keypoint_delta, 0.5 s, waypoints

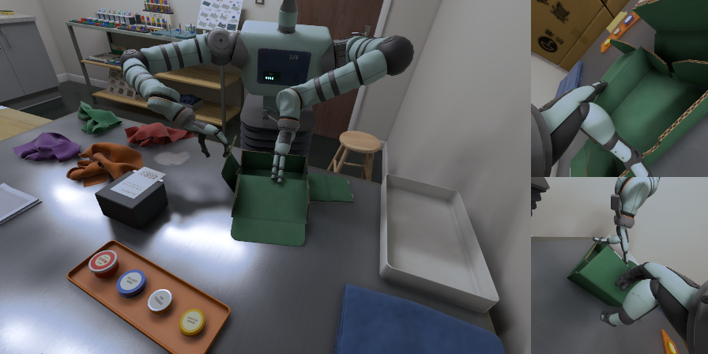R -118 417 668, 29 95 -11, 92 -31 -26, 48, tips 12 8 104, 18 69 105, 4 69 105. L 71 455 667, 0 100 5, 13 -5 99, 81, tips 13 32 89, 23 -123 79, 3 -132 82. Base. Camera 509, 4 59 80, 100 -7 0

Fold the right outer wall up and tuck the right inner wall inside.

R538512506523488436529467463t500500500i499503500m500500500 L500511495503493511503505521t500500500i500511512m502512514 B500500500
